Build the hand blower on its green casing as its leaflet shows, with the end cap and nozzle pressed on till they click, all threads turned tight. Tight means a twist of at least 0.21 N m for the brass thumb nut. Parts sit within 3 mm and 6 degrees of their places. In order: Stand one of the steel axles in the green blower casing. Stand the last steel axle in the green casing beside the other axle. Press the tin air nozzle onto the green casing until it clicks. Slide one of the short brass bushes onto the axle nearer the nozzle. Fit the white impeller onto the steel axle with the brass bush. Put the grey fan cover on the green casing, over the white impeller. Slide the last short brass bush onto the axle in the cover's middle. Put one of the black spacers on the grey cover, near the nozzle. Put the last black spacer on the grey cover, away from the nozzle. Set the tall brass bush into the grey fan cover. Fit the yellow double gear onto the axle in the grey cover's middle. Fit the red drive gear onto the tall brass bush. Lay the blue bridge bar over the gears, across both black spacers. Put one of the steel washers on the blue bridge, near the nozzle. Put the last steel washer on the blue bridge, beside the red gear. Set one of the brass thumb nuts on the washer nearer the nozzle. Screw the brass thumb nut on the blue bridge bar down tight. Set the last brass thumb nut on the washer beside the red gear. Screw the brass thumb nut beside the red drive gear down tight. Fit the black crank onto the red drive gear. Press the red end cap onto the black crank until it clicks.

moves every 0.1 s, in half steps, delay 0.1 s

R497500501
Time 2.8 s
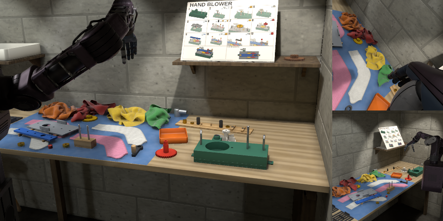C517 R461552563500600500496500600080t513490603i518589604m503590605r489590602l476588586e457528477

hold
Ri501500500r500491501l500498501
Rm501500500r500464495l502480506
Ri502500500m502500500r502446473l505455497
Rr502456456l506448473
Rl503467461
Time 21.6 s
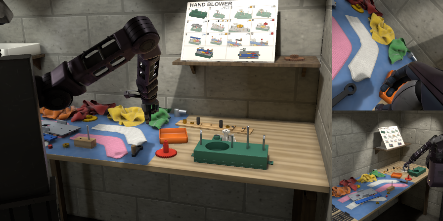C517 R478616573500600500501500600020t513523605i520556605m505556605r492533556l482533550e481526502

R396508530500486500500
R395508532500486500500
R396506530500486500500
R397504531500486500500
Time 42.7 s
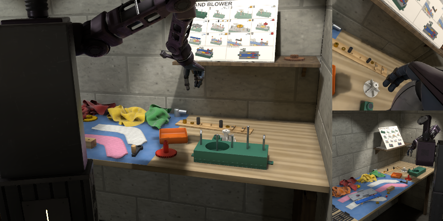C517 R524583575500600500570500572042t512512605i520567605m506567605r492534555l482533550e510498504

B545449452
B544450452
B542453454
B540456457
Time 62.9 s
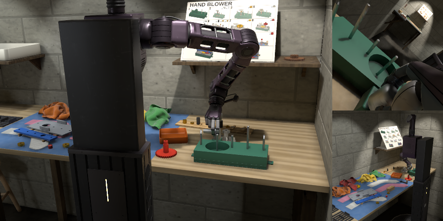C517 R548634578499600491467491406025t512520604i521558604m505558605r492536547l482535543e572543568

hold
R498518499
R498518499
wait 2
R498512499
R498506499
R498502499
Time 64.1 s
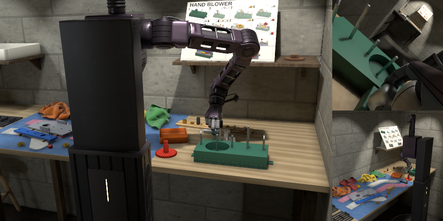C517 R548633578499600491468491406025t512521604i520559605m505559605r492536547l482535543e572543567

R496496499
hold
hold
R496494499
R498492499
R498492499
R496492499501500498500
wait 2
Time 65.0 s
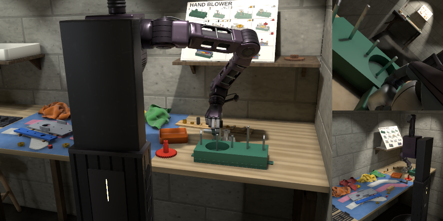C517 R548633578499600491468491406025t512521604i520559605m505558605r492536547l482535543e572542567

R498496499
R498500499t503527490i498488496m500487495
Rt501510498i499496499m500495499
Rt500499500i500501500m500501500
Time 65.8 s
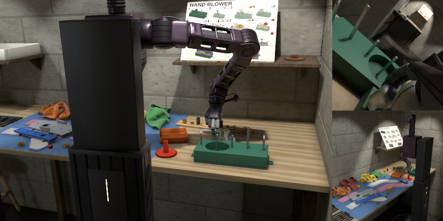C517 R548633578499600491467491406034t512516604i520563605m505563605r492536547l482535543e572542567

Rt501497500i500502500m500502500r500499504l501498505
Rl500499503
Rt500501500r500500502l500500503
Rl500500501
Rr500500502l500500501
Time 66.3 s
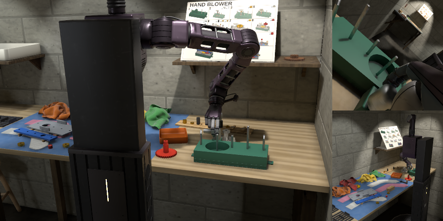C517 R548633578499600491467491406042t513512604i520567605m505566605r492534552l482534548e572542567

Rr500500502l500500501
hold
Rr500500502
Rl501499501
hold
R498496499
R498482499
R498468499e505480485
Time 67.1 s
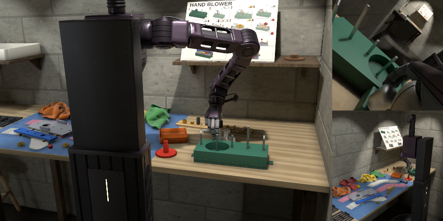C517 R548633578499600491467491406041t513512604i520567605m505566605r492534555l482533550e572542567

R498462499
R498466499
R497480501
hold
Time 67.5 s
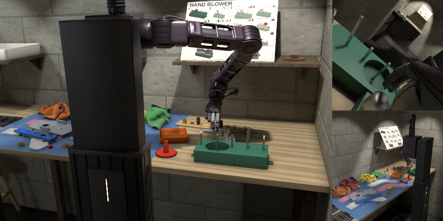C517 R548626578499600491467492406041t513512604i520567605m505566605r492534555l483533550e574539563

hold
hold
hold
Rt500498501i499503501m500496498
Rt500491501i497510501m499483489
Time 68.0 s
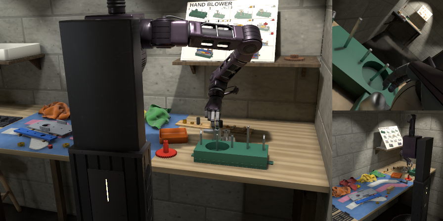C517 R548625578499600491467491406041t513512604i520567605m505566605r492534555l483533550e574538563

Rt500483500i496516500m499472473
Rt500481498i495517498m500477465
Rt500485498i495513498m501487472
Rm501497483
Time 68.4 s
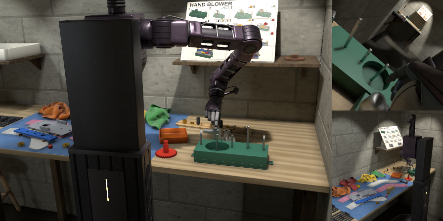C517 R548625578499600491467491406051t513498605i516582606m504539580r492534555l483533550e574538563

hold
hold
R494502500500516500500t500505501i499495501
R489502502500530500500t500510499i499489495
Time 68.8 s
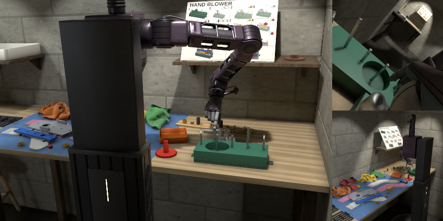C517 R548625578499600491467491406060t513490603i513588604m505536563r492534555l483533550e574538563

R478498507500536500500t500514494i500488491
R466494513500536500500t500513488i500491488
R451484518500536500500t500511488i501491489
R442472526500536500500t501511492i501490494
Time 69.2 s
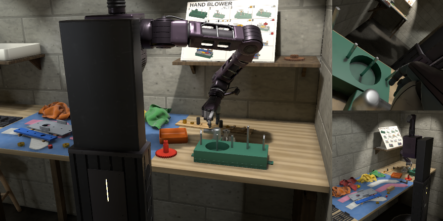C517 R544625580497600491445491417037t513504599i513573597m505536563r492534555l483533550e574539562

R441452534500536500500t501511496i501490497
R450436539500536500500t500505499i500497498m500500499r500500499
R469426540499538502500t500503499i500497500r500499500
R486422538499536502500t500501500
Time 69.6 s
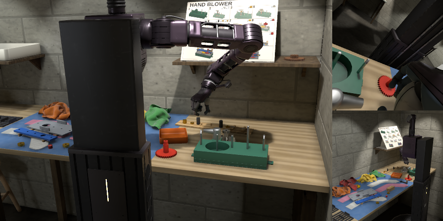C517 R533617586496600492427492432021t514516591i514563591m505536563r492534555l483533550e574537560

R499418533500536500500i500498501
R504420531500534500500i500498500
R501434522500524500500t501508498i502490497m500500498r500501498l500501499
R495450515500514500500t500501500i500499500m500500501r500501500l500501500
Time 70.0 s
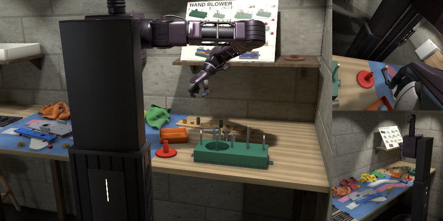C517 R531598595494600494410492457018t514517591i514561591m505536562r492533556l483533550e574533553

R495472509500508500500i500502501m500500501
Rr500500501l500500501
hold
hold
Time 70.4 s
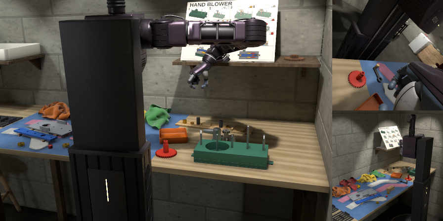C517 R531591597493600494407492464017t514519590i514560592m505536563r492534555l482533550e574532551

hold
hold
R497500501
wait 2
R497500501 B500500499
B497500490
B491500474
B486500457
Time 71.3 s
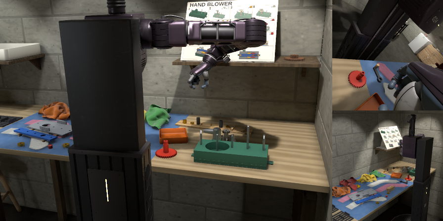C517 R531592596493600494407491465017t514518591i514560592m505536563r492534556l482533550e574532549

B482499445
B480499439
B480500439
B483500446
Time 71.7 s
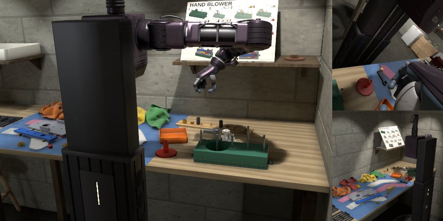C517 R536591575492600496402491480017t514518591i514560592m505536563r492534556l482533550e572532523

B487500458
B492500476
hold
hold
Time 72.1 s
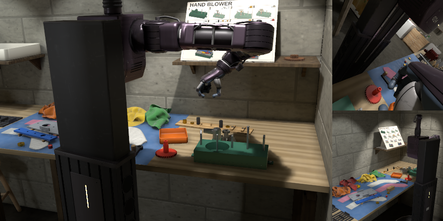C517 R537591559492600497401492492017t514518591i514560592m505536563r492534556l482533550e566532503

hold
hold
hold
R506512519501512498500
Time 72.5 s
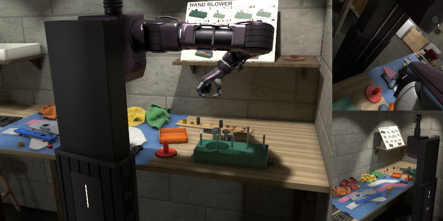C517 R538591560492600497401491492017t514518591i514560592m505536563r492534556l482533550e566532503

R515526541501526498500
R522534557501532498500
R526540563501534498500
R532544565501536498500
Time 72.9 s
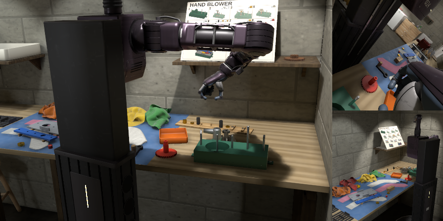C517 R541596567492600498401492508017t514518591i514560592m505536563r492534556l482533550e568533507

R536546566501538496500
R540548567501538496500
R541550568501538496500
R543550569501536496500e504516553
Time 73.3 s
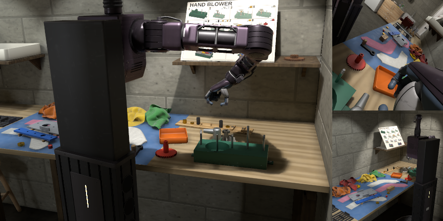C517 R549607581493600500406494535017t514518591i514560592m505536563r492534556l482533550e570536517

R543548569501538496500
R543544571501538496500
R541542570501536496500
R536538570501536496500
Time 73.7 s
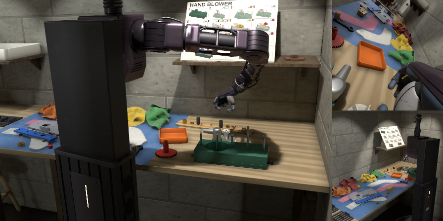C517 R559617596495600501419495559017t514518591i514560592m505536563r492534556l482533550e570541529

R532534571499538497500
R527532573499538497500e487520559
R522528574499538496500e485518558
R516524574501538496500e483518553
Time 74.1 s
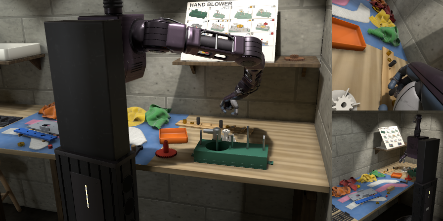C517 R567626611496600501438497579017t514518591i514560592m505536563r492534556l482533550e568547542

R508524571501538496500
R502526565499538497500
R498528559499538497500
R494532551499538497500
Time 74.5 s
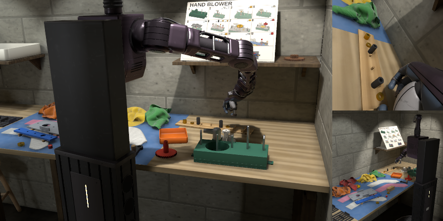C517 R570631625498600501459498591017t514518591i514560592m505536563r492534556l482533550e564551554

R493536542499536497500
R494540530499532497500
R496538518501528498500
R497522508501516498500
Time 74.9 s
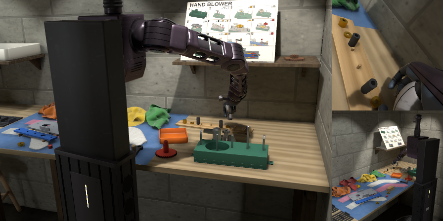C517 R569640636499600500488500599017t514518591i514560592m505536563r492534556l482533550e558555564

R496506501501506498500
hold
hold
R498498499
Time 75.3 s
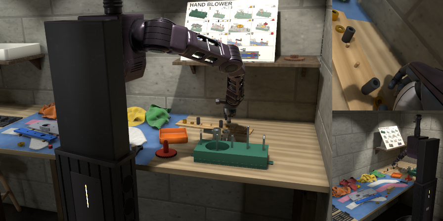C517 R569643637500600500496500600017t514518591i514560592m505536563r492534556l482533550e557556566

hold
R500510500
R503528503
R503536503
R500532500
